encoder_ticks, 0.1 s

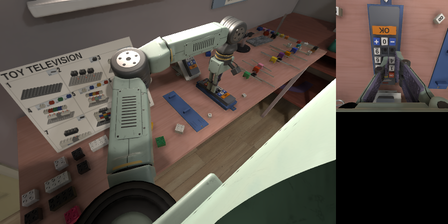R joints 21 101 87 80 79 95 78, 508 -517 54, 0 0 -100, -1 100 0, 13. Torso joints 532. Base. Camera 218 -44 496, 51 -37 -78, -58 -81 0
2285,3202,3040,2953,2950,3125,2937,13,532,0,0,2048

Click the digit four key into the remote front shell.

2285,3195,3045,2954,2954,3119,2937,8,532,0,0,2048
